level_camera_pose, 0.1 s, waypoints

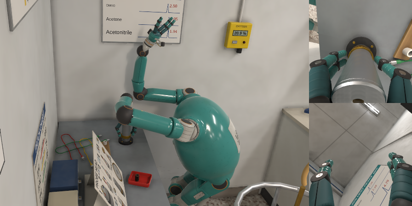R 91 316 1804, 53 -84 -13, 49 17 86, 126, tips 0 -75 146, 12 74 147, -12 74 147. L -100 995 1683, 3 100 2, -93 3 -37, 64, tips 0 42 146, 12 -40 147, -12 -40 147. Base. Camera 1872, 3 42 91, 100 -8 0
R523579701553416487549517586126t500500500i500500500m500500500 L475749671503600502407503463064t500500500i500500500m500500500 B500500500

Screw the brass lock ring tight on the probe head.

R523579701553416486550517585126 L475749671503600502407503464065i500501500
